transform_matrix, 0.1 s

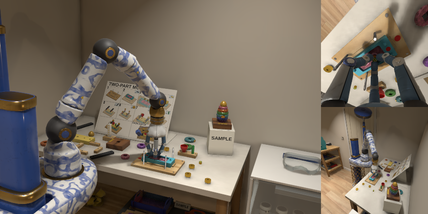R 397 -244 51, -1 1 -100, 91 41 -1, 9, tips 0 -12 146, 12 6 146, -11 6 147. Base. Camera -925 -798 708, 89 36 -29, 39 -92 4
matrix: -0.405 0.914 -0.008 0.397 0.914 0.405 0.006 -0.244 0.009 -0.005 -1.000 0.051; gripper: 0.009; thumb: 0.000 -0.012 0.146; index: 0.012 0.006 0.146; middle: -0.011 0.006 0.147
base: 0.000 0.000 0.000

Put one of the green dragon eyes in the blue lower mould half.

matrix: -0.405 0.914 -0.008 0.397 0.914 0.405 0.005 -0.244 0.008 -0.005 -1.000 0.045; gripper: 0.000; thumb: 0.000 -0.006 0.144; index: 0.003 0.002 0.142; middle: -0.002 0.002 0.142
